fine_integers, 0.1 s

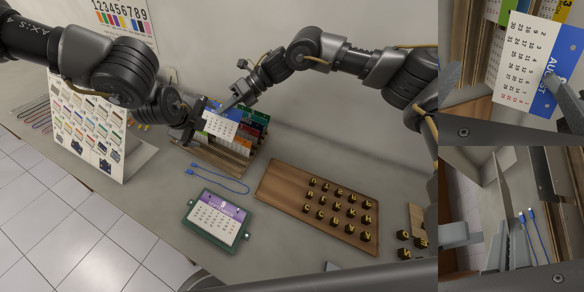R 589 -66 212, -4 76 -65, 62 -49 -61, 1. L 527 -5 212, 51 -40 -76, 60 -46 65, 110. Base. Head -6 50. Camera 127 -8 584, 64 -7 -76, -11 -99 0
58920,-6575,21165,-21602,-7818,-3008,107,52744,-516,21163,22204,10898,4010,11000,0,0,0,-1096,8657

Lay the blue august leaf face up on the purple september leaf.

58791,-5694,21085,-21034,-7279,-2508,7,55838,-1219,21370,21435,10501,4454,11000,-13,-1,2,-1107,8655
